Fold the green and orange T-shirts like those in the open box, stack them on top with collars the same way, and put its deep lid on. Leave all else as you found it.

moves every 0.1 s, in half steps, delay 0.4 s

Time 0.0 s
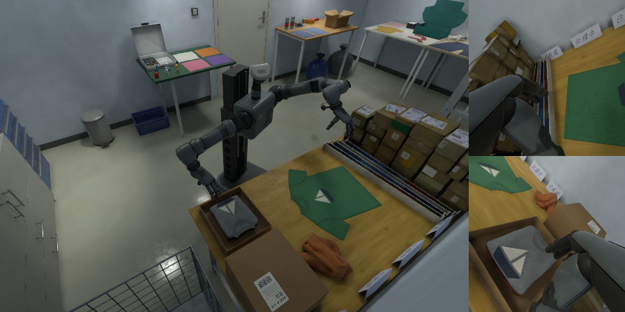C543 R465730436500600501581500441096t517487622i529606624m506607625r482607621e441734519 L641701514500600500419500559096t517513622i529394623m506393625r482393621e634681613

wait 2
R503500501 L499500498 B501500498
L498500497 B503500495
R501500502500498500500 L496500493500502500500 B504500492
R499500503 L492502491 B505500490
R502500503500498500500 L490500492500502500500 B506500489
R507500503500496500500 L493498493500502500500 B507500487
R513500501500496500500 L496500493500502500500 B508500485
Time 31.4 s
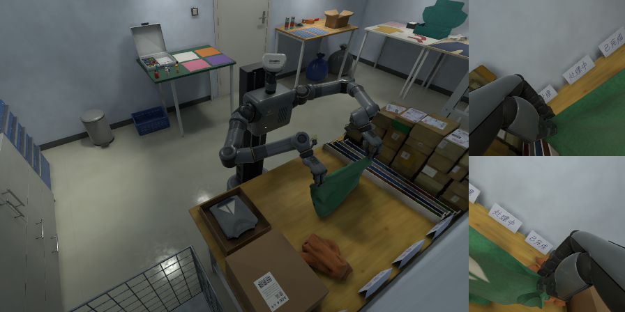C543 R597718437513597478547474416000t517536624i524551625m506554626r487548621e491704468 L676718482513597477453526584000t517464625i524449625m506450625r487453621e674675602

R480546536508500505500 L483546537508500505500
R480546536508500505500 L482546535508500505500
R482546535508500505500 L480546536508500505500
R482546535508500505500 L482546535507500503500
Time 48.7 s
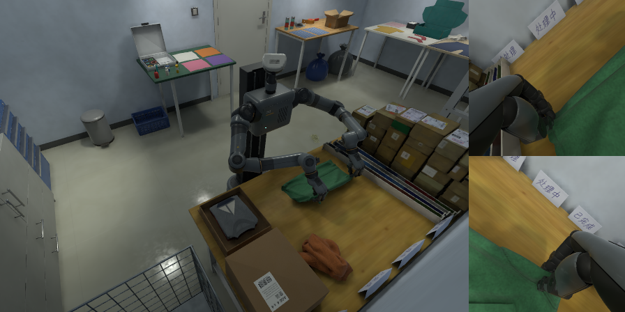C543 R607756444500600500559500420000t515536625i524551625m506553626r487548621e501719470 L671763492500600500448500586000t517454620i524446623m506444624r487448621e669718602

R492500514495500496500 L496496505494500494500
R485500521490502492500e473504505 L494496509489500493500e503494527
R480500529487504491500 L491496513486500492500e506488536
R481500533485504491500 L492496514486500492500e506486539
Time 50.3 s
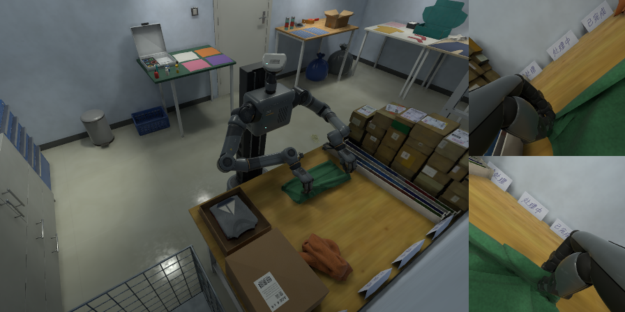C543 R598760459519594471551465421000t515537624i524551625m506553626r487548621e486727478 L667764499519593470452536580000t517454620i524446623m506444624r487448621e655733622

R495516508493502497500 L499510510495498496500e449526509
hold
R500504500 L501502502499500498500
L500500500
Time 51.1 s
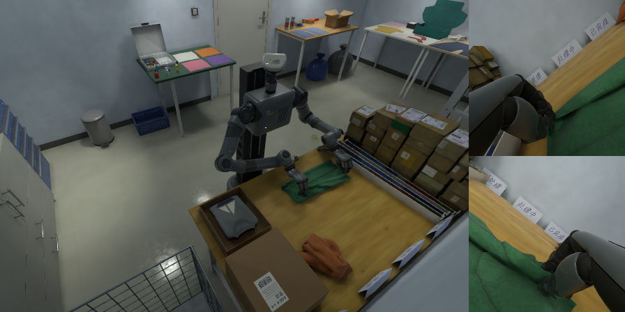C543 R595767464524588460546453425000t515537624i524551625m506553626r487548621e483733484 L665768502525588460455547576000t517454620i524446623m506444624r487448621e631750628

Rt505530487i499484493m500491495r500502500 Lt502486494i499510496m500507497r500499500
Rt503513494i500500499m500502497r499511501 Lt501501500i500499499m500498499r499492501
Rt502491499i501515500m500515499r498520501 Lt499520504i501486501m500488500r499484501
Rt501480500i502520500m500520500r498523501 Lt499526504i502481501m500483500r498481500
Rt501478501i502518500m500516500r499513499 Lt499524503
Rt500488500i501512499m500509500r499508499 Lt500512500m500492500r499492499
hold
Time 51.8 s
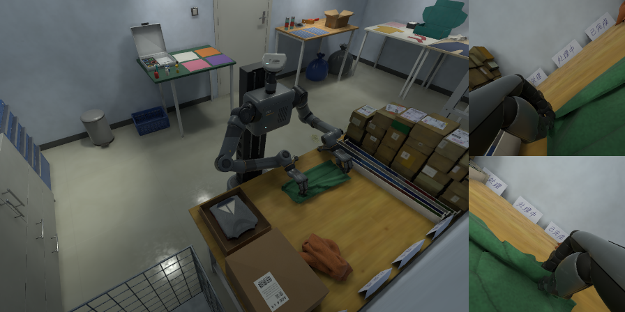C543 R595767464524588460546453425000t515538624i524553625m506555625r487551621e483733484 L665768502525588460455547576000t518454620i524445624m506443624r487446621e631750628

Ri500502500m500501500
Lt500501500r500499500
hold
R498500501t500501500
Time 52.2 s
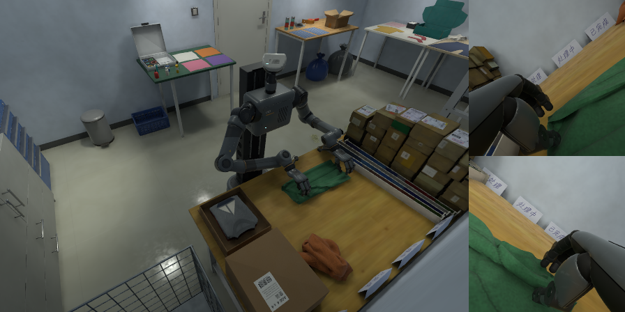C543 R595767464524588460546453425039t517519624i526573625m506574625r485572621e483733484 L665768502525588460455547576037t517480624i526426625m506426624r485427621e631750628

R498498504 L499498503
R498498504 L498498504
R498498504 L496498505
R497496507 L496498505
R497496507 L497496507
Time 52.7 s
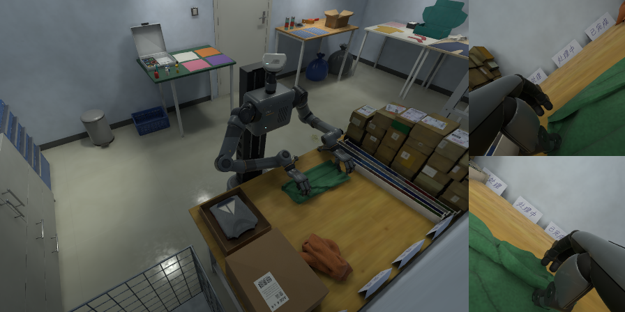C543 R595767464524588460546453425040t517518623i526575625m506575625r485575621e483733484 L665768502525588460455547576040t517481623i526426625m506425624r485425621e631750628

R496496505 L497496507
R496494505 L496496505
R498494504 L498494504
R498492504 L498492504e509494506
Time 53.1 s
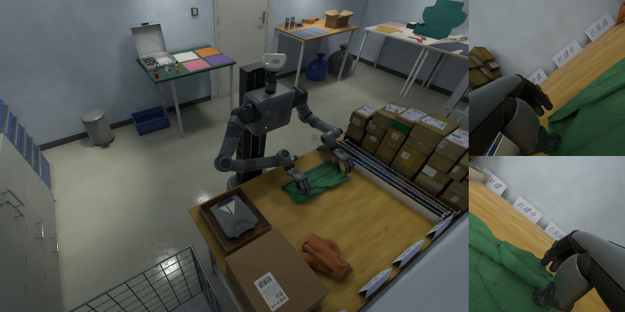C543 R595767465524588460546453424040t517519623i526575625m506575625r485575621e482733484 L665767503525588460455547576040t517481623i526426625m506425624r485425621e630750629

R498486504503500501500 L498486504501500502500e524486504
R499476506507500503500 L496476505508500505500e542476500
R498466504511498507500 L496464505514500508500e565462490
R499454503517498513500 L497452507518500510500e584446483
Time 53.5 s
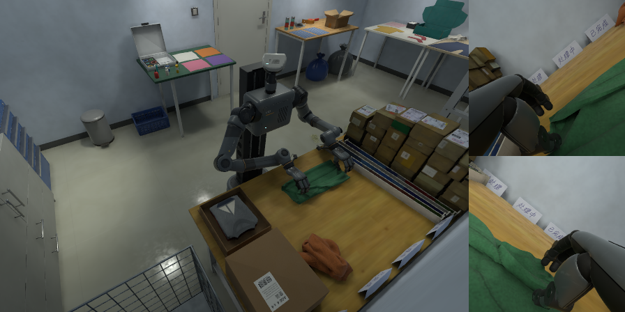C543 R594766466524588460546453425040t517519623i526575625m506575625r485575621e482733484 L664766504525588460455547576040t517481623i526426625m506425624r485425621e630750630

R497450499520494513500e507466474 L495448508519500512500e585438477
R494452494517486513500 L490450506519500512500e571440474
R487454487513480513500 L486454504517500508500e555452470
R481458481512478511500 L482458502515500509500
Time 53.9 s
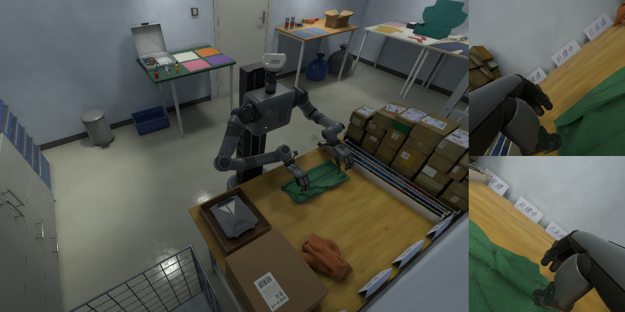C543 R593760467521592466548460422040t517519623i526575625m506575625r485575621e482731483 L663760506521592466453540579040t517481623i526426625m506425624r485425621e639744630

R475460475512478511500 L476460499515500509500
R471462469512478511500 L473462495515498509500
R465466463515478512500 L470466493515500509500
R460472454515478512500 L464470492514500508500
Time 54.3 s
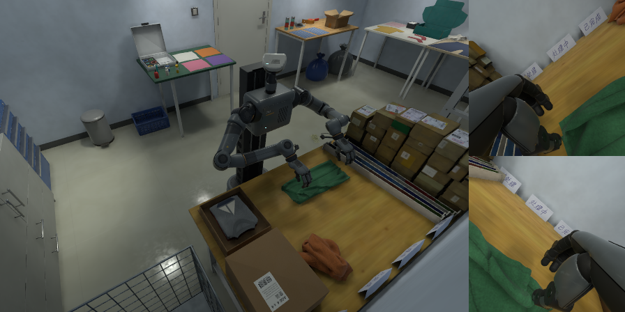C543 R591749465514597480560475424040t517519623i526575625m506575625r485575621e481722478 L660749507514597479450526583040t517481623i526426625m506425624r485425621e655732625

R459474450512480511500 L460474489514500508500e515498437
R460480452511482510500 L464480487514500508500
R465486456510486508500 L469488489511500507500
R474492467506490506500 L477494493508500505500e509490469
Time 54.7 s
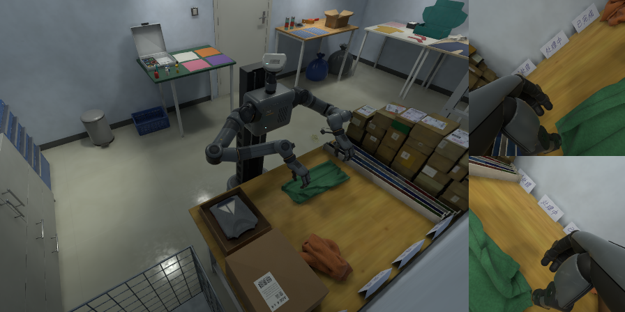C543 R584742458507599491574488434040t517519623i526575625m506575625r485575621e472708476 L654741506507599490449512585040t517481623i526426625m506425624r485425621e661729614

R485494479504494502500 L485496495504500502500e510486482
R492496491
hold
hold
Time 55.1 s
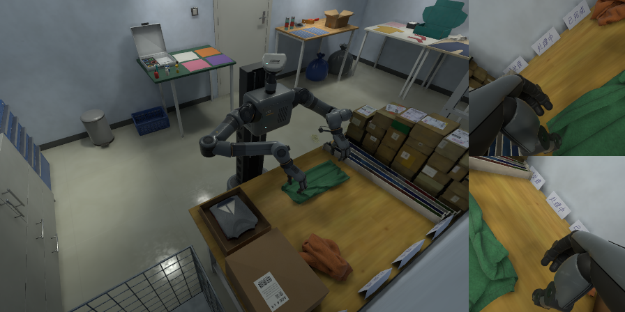C543 R576738448501600499582498443040t517519623i526575625m506575625r485575621e466696478 L646738504501600499448502585040t517481623i526426625m506425624r485425621e664728602

hold
L496500500501500502500
L487502499499502506500
L476504496497502511500e500500500
L462506493497502518500e503494498
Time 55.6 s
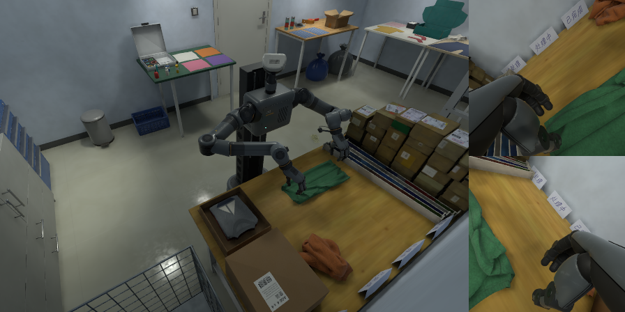C543 R574737446501600500583499445040t517519623i526575625m506575625r485575621e465694479 L645737504501600500448501585040t517481623i526426625m506425624r485425621e665726600

L448508492495504527500e502496499
L434508492495504534500e500498500
L420506493497504540500e501498497
L409502498497502549500e501498497
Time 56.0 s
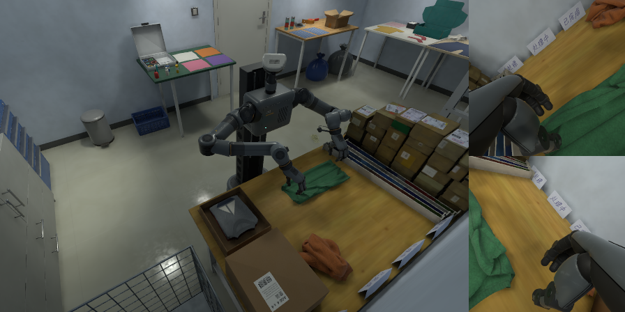C543 R574737446501600500583500444040t517519623i526575625m506575625r485575621e465694479 L642738503496600499449499586040t517481623i526426625m506425624r485425621e665727599

L400496502500498557500e502498499
L394488505505496565500e501496497
L390478510512492572500e502496496
L393468513519486580500e502498499
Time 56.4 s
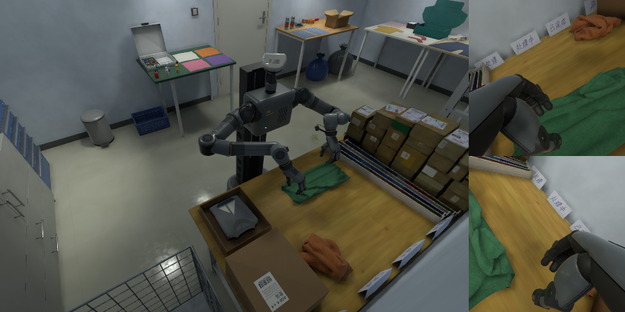C543 R574737446501600500583499444040t517519623i526575625m506575625r485575621e465694479 L627739501473596496453490587040t517481623i526426625m506425624r485425621e665726599

L399456512528482586500e502498499
L409446510537478593500e502496499
L424438503545474595500e503496501
L444434493556470597500e502496499
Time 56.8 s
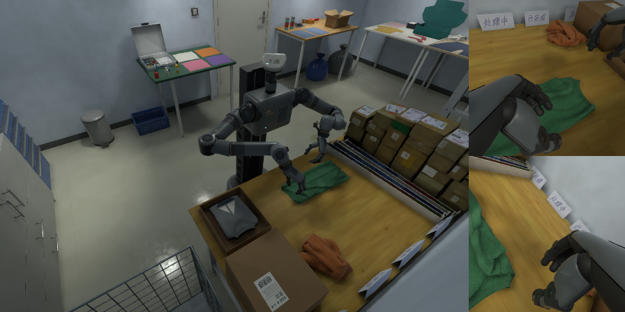C543 R574737446501600500583499444040t517519623i526575625m506575625r485575621e465694479 L602736502432573497460466585040t517481623i526426625m506425624r485425621e666725598

L467434478569466599500e502496499
L490440461576462599500e503494498
L511450446579460597500e503494498
L532460435584458596500e503494498
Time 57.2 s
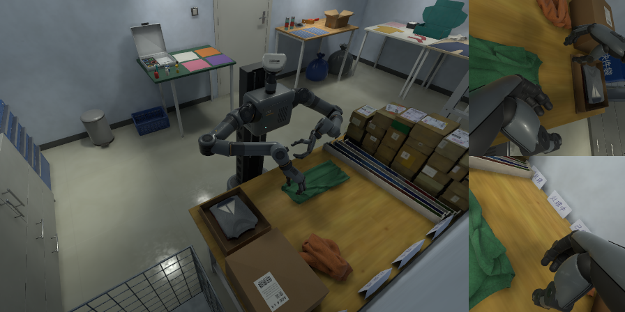C543 R574737446501600500583500444040t517519623i526575625m506575625r485575621e465694479 L581723503401515494485426566040t517481623i526426625m506425624r485425621e667724597

L551472428583458592500e503494498
L565482424581458588500e506488494
L574490426577458586500e507484493
L575496432574456581500
